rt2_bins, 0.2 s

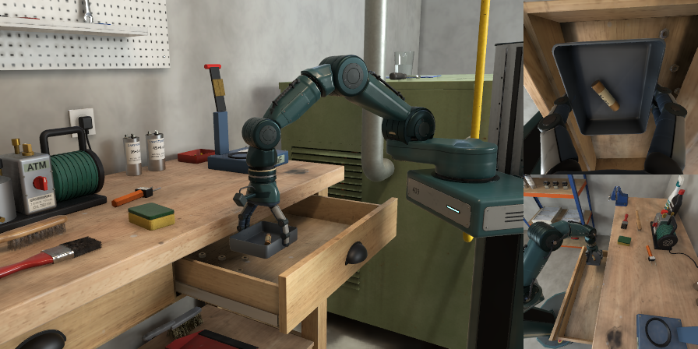R 536 -2 848, -1 0 -100, 71 -70 0, 95, tips 0 -55 123, 10 55 124, -10 55 124. Camera 700 931 1203, -17 -96 -22, -98 18 -2

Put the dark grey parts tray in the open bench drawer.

0 128 128 93 128 128 128 61 128 128 128 128 128 128 128 128 128
